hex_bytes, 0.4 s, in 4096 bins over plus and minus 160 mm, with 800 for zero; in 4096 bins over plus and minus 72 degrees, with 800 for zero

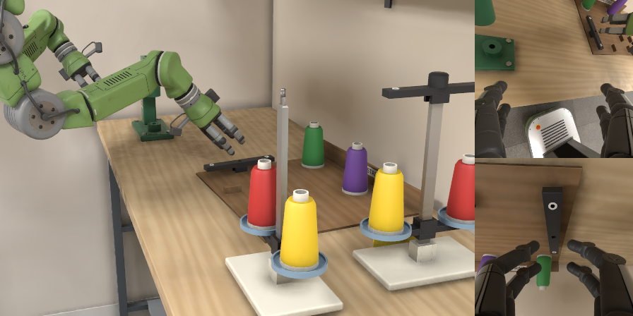R -21 432 1455, 59 77 26, -42 1 91, 38, tips 18 -27 147, 18 27 146, -18 27 146, -18 -27 146. L -366 370 1664, 62 76 -20, 13 -35 -93, 126, tips 18 74 147, 18 -74 147, -18 -74 147, -18 74 147. Base. Camera 516, 0 31 95, 100 1 0

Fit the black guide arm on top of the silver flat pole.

80F812818800800800B2E800800800800800800800800800800800800800800800800800800000800800800800800800800800800800800800800800800
